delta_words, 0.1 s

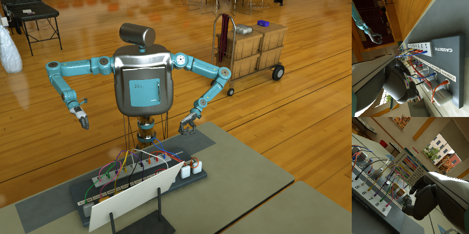R -486 951 1382, 22 93 -31, 52 -38 -76, 6, tips 18 32 106, 18 62 108, 6 44 74. L 78 1061 1490, 14 54 -83, 99 0 16, 9, tips 17 -30 106, 18 -65 108, 6 -44 74. Base. Camera 1244, 0 53 85, 100 0 0

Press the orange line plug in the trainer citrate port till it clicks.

R right 0 open 1t500500500i500500500m500500500 L right 0 tipaway 0 open 1t500500500i500500500m500500500 B500500500
